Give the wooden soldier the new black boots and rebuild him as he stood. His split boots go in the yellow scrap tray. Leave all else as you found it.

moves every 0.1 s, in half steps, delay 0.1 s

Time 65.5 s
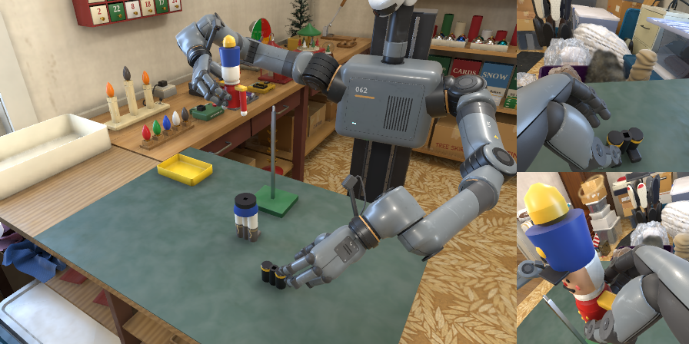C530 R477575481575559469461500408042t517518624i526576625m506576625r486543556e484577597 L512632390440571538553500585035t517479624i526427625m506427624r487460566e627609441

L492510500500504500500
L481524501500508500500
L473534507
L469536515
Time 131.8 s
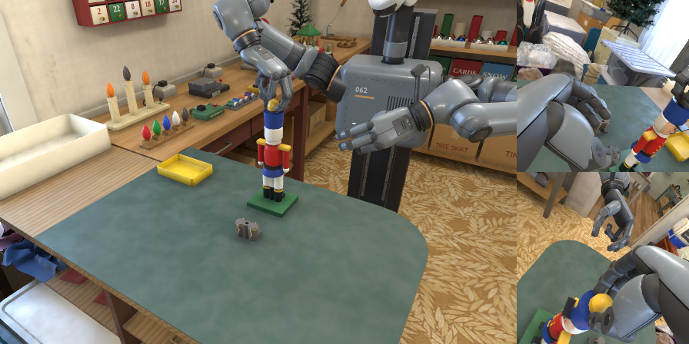C530 R504576466500600501574501433022t516528623i525567624m506567625r486543557e482548566 L545589444435553554563500577036t517480623i526427625m506427624r487459566e679575449

R502496501500600500500
R502496501500600500500
R502498501500598500500e507490506
R502498501500598500500
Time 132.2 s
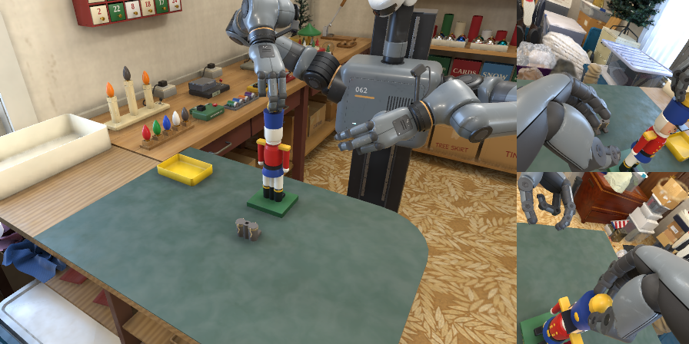C530 R504576466500600500498500400022t516528623i525567624m506567625r486543557e482552575 L545589444434553554563500577036t517480623i526427625m506427624r487459566e679575449

R502496501502600501500
R500498500502602501500
R500498500502602501500
R500498500502600501500
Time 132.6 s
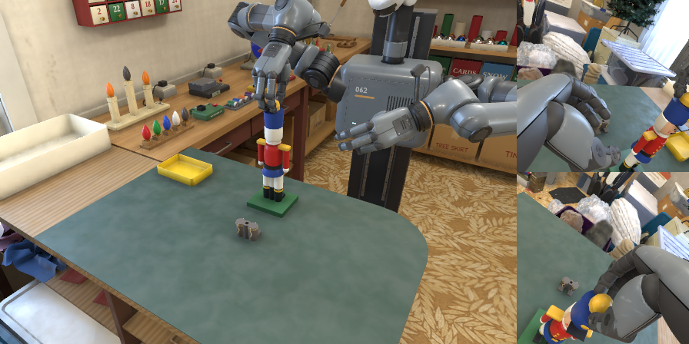C530 R504576466501600500437500422022t516528623i525567624m506567625r486543557e484545569 L545589444434553554563500577036t517480623i526427625m506427624r487459566e679575449

R500498500502594501500t502511497
R499496502502582501500t503510497i500495499m500492497
R499496502502564501500t503508498i500496499m500493497e539462455
R501498502500546500500t503511497
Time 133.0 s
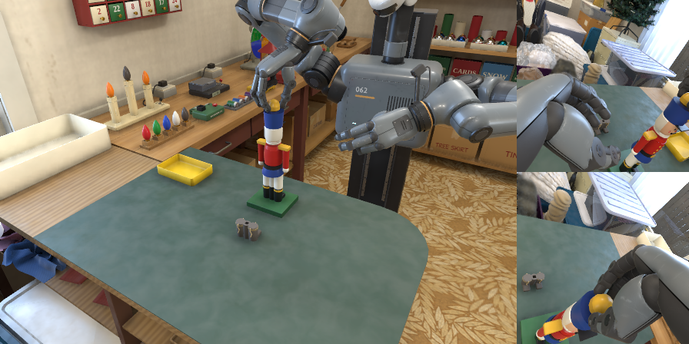C530 R504576465500600500402500480022t516528623i525566624m506567625r486543557e492533555 L545589444434553554563500578036t517480623i526427625m506427624r487459566e679575449

R501496502499528502500t504513497i500495499m500493498
Rt503514496i500494498m500492497
R500498500
Rt503513497
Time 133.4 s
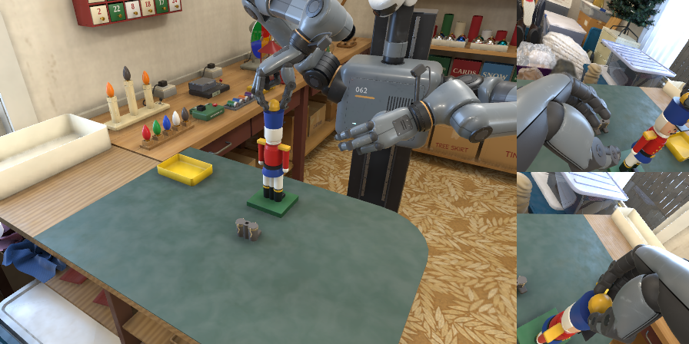C530 R504576465500600500400500503022t516528623i525566624m506567624r486543557e496530550 L545589444434553554563500577036t517480623i526427625m506427624r487459566e679575449

hold
Rt501507499i500497500m500496499
R502498501500498500500t499500500i500499500m500499500
Rt500499500i500501500m500501500
